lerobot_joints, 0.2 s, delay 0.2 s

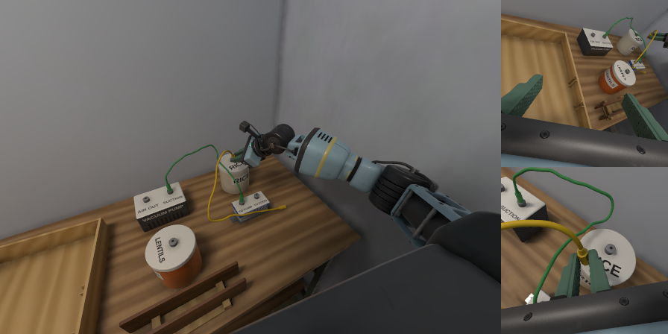R joints 70 38 -63 80 -112 44 -26, 650 -179 213, 62 47 -63, 76 -57 33, 13. L joints -25 37 64 135 -81 80 -9, 271 433 304, 72 -46 -51, -35 -89 30, 110. Torso joints 520. Base. Head -20 39. Camera 88 -29 635, 73 -27 -63, -34 -94 0
{"right_j1.pos": 69.8, "right_j2.pos": 38.0, "right_j3.pos": -63.1, "right_j4.pos": 80.3, "right_j5.pos": -111.6, "right_j6.pos": 44.1, "right_j7.pos": -25.8, "right_grip.pos": 12, "left_j1.pos": -24.8, "left_j2.pos": 37.1, "left_j3.pos": 64.4, "left_j4.pos": 134.6, "left_j5.pos": -81.0, "left_j6.pos": 79.9, "left_j7.pos": -8.8, "left_grip.pos": 100, "t1.pos": 519.7, "forward.pos": 0.0, "left.pos": 0.0, "turn_left.pos": 0.0, "pan.pos": -20.1, "tilt.pos": 38.9}

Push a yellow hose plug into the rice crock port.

{"right_j1.pos": 66.6, "right_j2.pos": 34.2, "right_j3.pos": -57.6, "right_j4.pos": 71.0, "right_j5.pos": -101.6, "right_j6.pos": 40.2, "right_j7.pos": -21.8, "right_grip.pos": 0, "left_j1.pos": -24.8, "left_j2.pos": 37.1, "left_j3.pos": 64.4, "left_j4.pos": 134.6, "left_j5.pos": -81.0, "left_j6.pos": 79.9, "left_j7.pos": -8.8, "left_grip.pos": 100, "t1.pos": 519.6, "forward.pos": -0.2, "left.pos": -0.2, "turn_left.pos": 0.0, "pan.pos": -20.0, "tilt.pos": 38.9}
